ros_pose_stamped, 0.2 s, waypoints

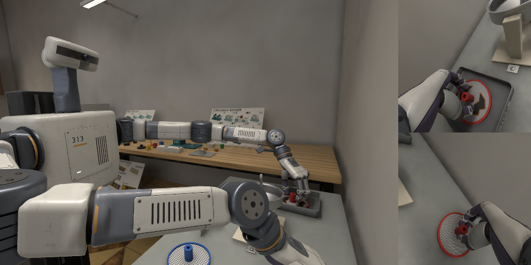R 731 -110 30, 0 0 -100, 97 26 0, 16, tips 15 30 125, 24 61 126, 6 62 125, -10 40 66, -21 39 60. L 756 311 34, 0 0 -100, -71 70 0, 35, tips 15 -22 124, 24 -72 125, 7 -72 125, -10 -40 62, -22 -39 58. Base. Camera 685 -458 393, -36 92 -15, 93 35 -4
right_pose: {position: {x: 0.7308, y: -0.1095, z: 0.0302}, orientation: {x: -0.607, y: -0.794, z: 0.000, w: 0.000}}
right_gripper: {position: 0.0162}
right_thumb: {thumb_x: 0.0150, thumb_y: 0.0300, thumb_z: 0.1246}
right_index: {index_x: 0.0240, index_y: 0.0608, index_z: 0.1256}
right_middle: {middle_x: 0.0064, middle_y: 0.0616, middle_z: 0.1252}
right_ring: {ring_x: -0.0100, ring_y: 0.0404, ring_z: 0.0659}
right_little: {little_x: -0.0210, little_y: 0.0393, little_z: 0.0595}
left_pose: {position: {x: 0.7559, y: 0.3107, z: 0.0340}, orientation: {x: 0.385, y: -0.923, z: 0.001, w: 0.001}}
left_gripper: {position: 0.0353}
left_thumb: {thumb_x: 0.0152, thumb_y: -0.0217, thumb_z: 0.1242}
left_index: {index_x: 0.0240, index_y: -0.0721, index_z: 0.1254}
left_middle: {middle_x: 0.0067, middle_y: -0.0718, middle_z: 0.1255}
left_ring: {ring_x: -0.0098, ring_y: -0.0399, ring_z: 0.0622}
left_little: {little_x: -0.0217, little_y: -0.0390, little_z: 0.0576}
base: {forward: 0.0000, left: 0.0000, turn_left: 0.000}

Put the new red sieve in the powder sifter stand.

right_pose: {position: {x: 0.7310, y: -0.1094, z: 0.0296}, orientation: {x: -0.607, y: -0.795, z: 0.001, w: 0.000}}
right_gripper: {position: 0.0000}
right_thumb: {thumb_x: 0.0160, thumb_y: 0.0430, thumb_z: 0.1206}
right_index: {index_x: 0.0231, index_y: 0.0575, index_z: 0.1238}
right_middle: {middle_x: 0.0064, middle_y: 0.0554, middle_z: 0.1233}
right_ring: {ring_x: -0.0100, ring_y: 0.0404, ring_z: 0.0634}
right_little: {little_x: -0.0210, little_y: 0.0393, little_z: 0.0576}
left_pose: {position: {x: 0.7561, y: 0.3106, z: 0.0340}, orientation: {x: 0.385, y: -0.923, z: 0.001, w: 0.001}}
left_gripper: {position: 0.0350}
left_thumb: {thumb_x: 0.0154, thumb_y: -0.0210, thumb_z: 0.1242}
left_index: {index_x: 0.0240, index_y: -0.0722, index_z: 0.1249}
left_middle: {middle_x: 0.0067, middle_y: -0.0716, middle_z: 0.1255}
left_ring: {ring_x: -0.0099, ring_y: -0.0400, ring_z: 0.0636}
left_little: {little_x: -0.0208, little_y: -0.0387, little_z: 0.0593}
base: {forward: 0.0001, left: 0.0000, turn_left: 0.000}
